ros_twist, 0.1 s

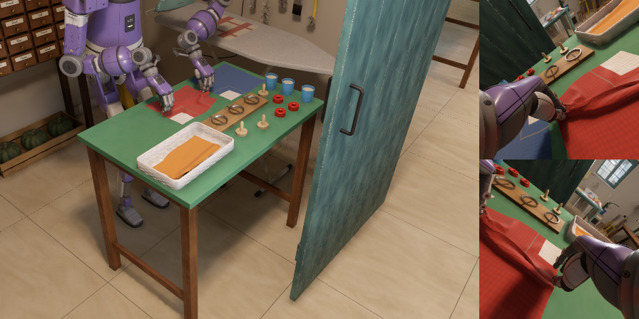R 310 -67 842, 0 0 -100, 100 2 0, 15, tips 14 32 124, 23 62 127, 3 62 126, -13 64 123. L 322 150 841, 0 0 -100, -100 -2 0, 0, tips 15 -41 126, 22 -53 127, 8 -51 126, -13 -47 122. Base. Camera 1549 -1184 1853, -47 63 -61, 77 63 5

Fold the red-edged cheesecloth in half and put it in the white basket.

right_twist: {linear: {x: -0.024, y: 0.003, z: -0.002}, angular: {x: 0.01, y: 0.04, z: -0.04}}
right_gripper: {position: 0.034}
right_thumb: {thumb_x: 0.000, thumb_y: 0.000, thumb_z: 0.000}
right_index: {index_x: 0.000, index_y: 0.000, index_z: 0.000}
right_middle: {middle_x: 0.003, middle_y: 0.026, middle_z: 0.000}
right_ring: {ring_x: -0.004, ring_y: 0.016, ring_z: -0.002}
left_twist: {linear: {x: 0.031, y: 0.001, z: -0.011}, angular: {x: 0.00, y: 0.00, z: 0.00}}
left_gripper: {position: 0.000}
left_thumb: {thumb_x: 0.000, thumb_y: 0.000, thumb_z: 0.000}
left_index: {index_x: 0.000, index_y: 0.000, index_z: 0.000}
left_middle: {middle_x: 0.000, middle_y: 0.000, middle_z: 0.000}
left_ring: {ring_x: 0.000, ring_y: 0.000, ring_z: 0.000}
cmd_vel: {linear: {x: 0.000, y: 0.000}, angular: {z: 0.00}}
